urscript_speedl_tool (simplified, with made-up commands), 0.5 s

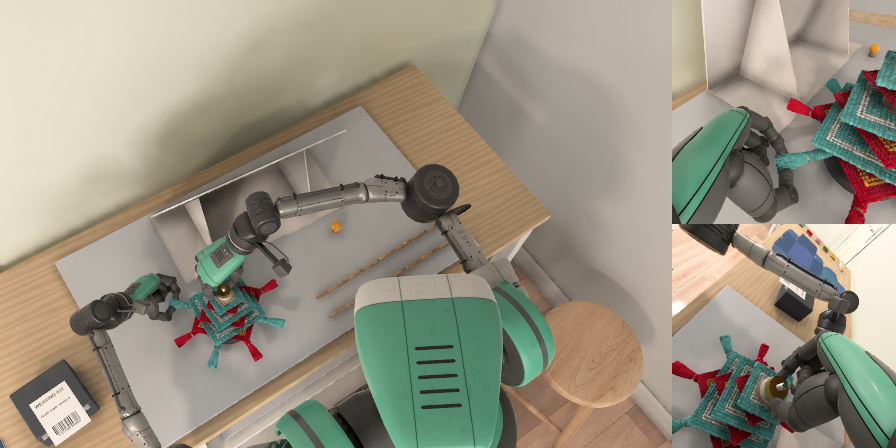R -123 1281 537, 1 100 2, -84 2 -55, 10, tips 13 29 124, 16 64 125, 6 43 70, -10 40 63, -21 39 56. L -233 1419 555, 57 82 -6, -9 -1 -100, 5, tips 16 -31 108, 19 -57 110, 6 -45 63, -10 -43 55, -22 -42 51. Base. Camera 2261, 7 88 47, 100 -8 0

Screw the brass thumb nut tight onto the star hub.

right: speedl(in_tool([0.004, -0.002, -0.003, 0.00, 0.02, 1.89]), a=5)
right: rq_move(255)
right: set_thumb([0.002, 0.003, -0.001])
right: set_index([0.000, 0.000, 0.000])
right: set_middle([0.000, 0.000, -0.009])
right: set_ring([0.000, 0.002, -0.009])
right: set_little([-0.002, 0.001, -0.006])
left: speedl(in_tool([0.000, 0.000, 0.000, 0.00, 0.00, 0.00]), a=5)
left: rq_move(255)
left: set_thumb([0.002, 0.001, 0.002])
left: set_index([0.000, 0.000, 0.000])
left: set_middle([0.000, 0.000, 0.000])
left: set_ring([0.000, 0.000, 0.000])
left: set_little([0.000, 0.000, 0.000])
set_base([0.000, 0.000, 0.000])
